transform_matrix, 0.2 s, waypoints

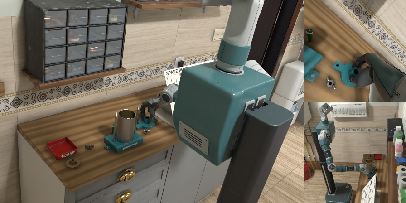R 595 -302 888, 0 -1 -100, 100 0 0, 23, tips 15 28 124, 24 65 125, 6 67 125, -10 40 60, -21 40 54. Base. Camera -349 691 1721, 60 -65 -47, -66 -73 15
matrix: 0.000 1.000 0.003 0.595 1.000 0.000 -0.013 -0.302 -0.013 0.003 -1.000 0.888; gripper: 0.023; thumb: 0.015 0.028 0.124; index: 0.024 0.065 0.125; middle: 0.006 0.067 0.125; ring: -0.010 0.040 0.060; little: -0.021 0.040 0.054
base: 0.000 0.000 0.000

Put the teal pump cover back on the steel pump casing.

matrix: 0.000 1.000 0.004 0.596 1.000 0.000 -0.013 -0.300 -0.013 0.004 -1.000 0.901; gripper: 0.008; thumb: 0.016 0.048 0.118; index: 0.022 0.055 0.122; middle: 0.006 0.060 0.122; ring: -0.010 0.041 0.056; little: -0.021 0.040 0.053
